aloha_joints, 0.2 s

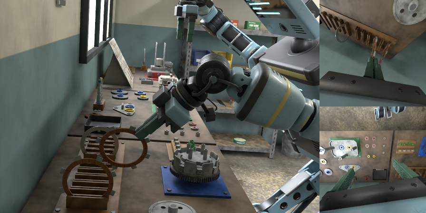R joints 169 49 -97 93 -58 114 -131, 458 -295 362, 0 0 -100, 0 100 0, 110. L joints 115 42 -59 67 82 -68 12, 750 303 180, 58 -37 -73, 23 93 -28, 2. Torso joints 289. Base. Camera 946 1064 434, -28 -93 -24, -96 27 8
[2.006, 0.730, -1.022, 1.176, 1.428, -1.181, 0.215, 0.01, 2.943, 0.856, -1.692, 1.616, -1.021, 1.997, -2.291, 1.00, 0.289, 0.000, 0.000, 0.000]

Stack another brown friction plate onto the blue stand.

[1.974, 0.810, -0.975, 1.239, 1.599, -1.226, 0.237, 0.00, 2.944, 0.855, -1.691, 1.615, -1.020, 1.999, -2.290, 1.00, 0.288, 0.000, 0.000, 0.000]
